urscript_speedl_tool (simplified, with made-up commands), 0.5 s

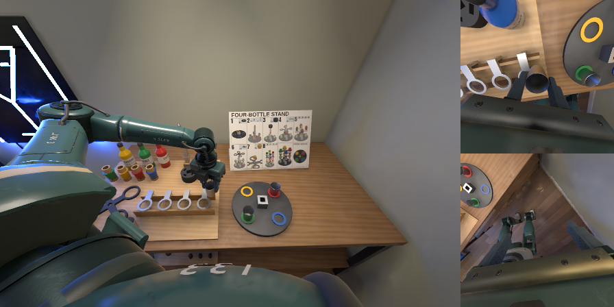R 381 135 19, 0 100 0, 87 0 -50, 110. L -75 467 362, 1 100 -2, 92 -1 -39, 41. Base. Head 30 40. Camera 595, 0 64 77, 100 0 0

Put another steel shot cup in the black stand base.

right: speedl(in_tool([0.000, 0.000, 0.000, 0.00, 0.00, 0.00]), a=5)
right: rq_move(0)
left: speedl(in_tool([0.184, 0.181, 0.043, 0.00, 0.00, 0.00]), a=5)
left: rq_move(175)
set_base([0.000, 0.000, 0.000])
set_head([0.00, 0.00])
